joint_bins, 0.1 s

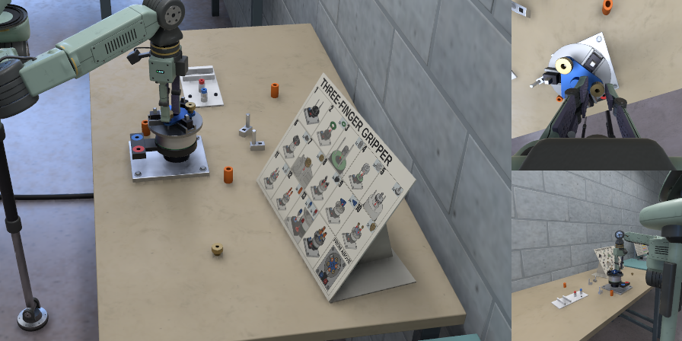R joints 74 105 -70 114 -68 101 -128, 625 -95 160, 0 0 -100, -12 -99 0, 28. Torso joints 619. Base. Camera 923 -1683 1139, -5 81 -58, 100 8 3

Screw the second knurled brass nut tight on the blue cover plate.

128 128 129 128 128 128 98 32 127 128 128 128
